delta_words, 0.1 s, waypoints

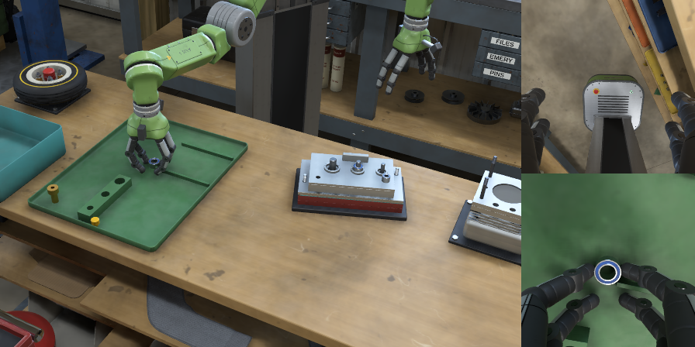R -244 963 1329, 0 100 0, 98 0 -19, 25, tips 19 -21 147, 18 20 147, -18 19 146, -18 -18 147. L 395 849 1564, 0 100 0, -84 0 -54, 126, tips 18 74 147, 18 -74 147, -18 -74 147, -18 74 147. Base. Camera 984, 1 60 80, 100 -2 0

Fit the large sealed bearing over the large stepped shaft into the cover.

R down 1 tipaway 0 open 1t499500500i500498500m500494500r500506500 L right 0 tipaway 0 B500500500
